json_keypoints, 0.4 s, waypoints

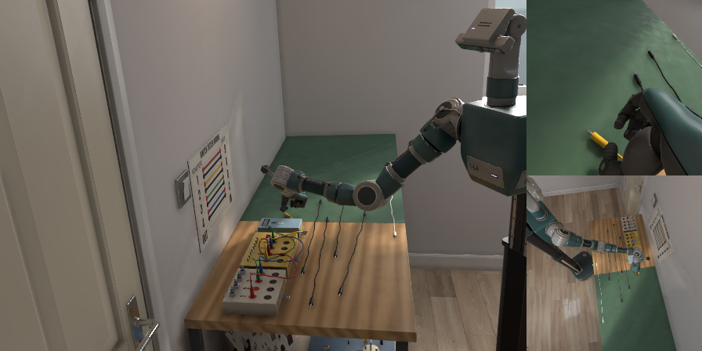R 420 -656 33, 15 -31 -94, -89 -46 0, 10, tips 18 29 107, 18 65 108, 6 43 74, -10 41 65, -22 39 59. Base. Camera 1047 1065 851, -28 -90 -34, -94 32 -8
{"arm": {"points": [401.9, -619.6, 146.2, 433.5, -649.5, 33.4, 406.9, -663.1, 33.5], "thumb": [17.8, 29.2, 106.6], "index": [17.6, 64.7, 107.6], "middle": [6.5, 43.5, 73.9], "ring": [-10.2, 40.7, 65.5], "little": [-21.6, 39.2, 59.5]}, "base": [0.0, 0.0, 0.000]}

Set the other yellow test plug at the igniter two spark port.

{"arm": {"points": [405.7, -628.7, 107.8, 437.0, -658.8, -5.1, 409.5, -672.3, -4.9], "thumb": [17.8, 28.9, 106.5], "index": [17.5, 64.5, 107.6], "middle": [5.7, 43.7, 74.1], "ring": [-10.2, 40.7, 65.4], "little": [-21.6, 39.3, 60.0]}, "base": [-0.1, -0.2, 0.000]}
